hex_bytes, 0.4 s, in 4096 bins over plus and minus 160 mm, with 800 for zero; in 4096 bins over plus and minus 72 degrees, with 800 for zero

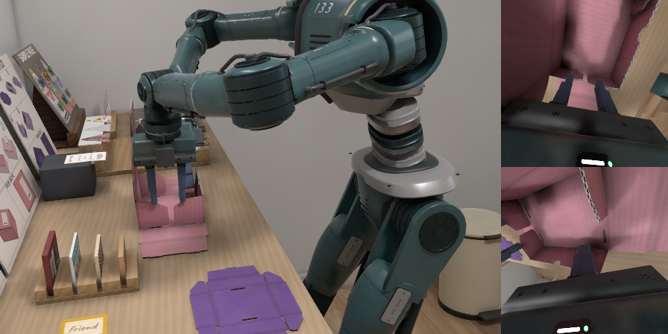R -153 414 1225, 13 90 -42, -14 44 89, 0. L -175 385 1067, -4 99 10, 99 2 16, 41. Base. Camera 451, -2 30 95, 100 5 0

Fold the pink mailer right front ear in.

8C285E7977FD8B17A2FF58008008008008008009DA800800800
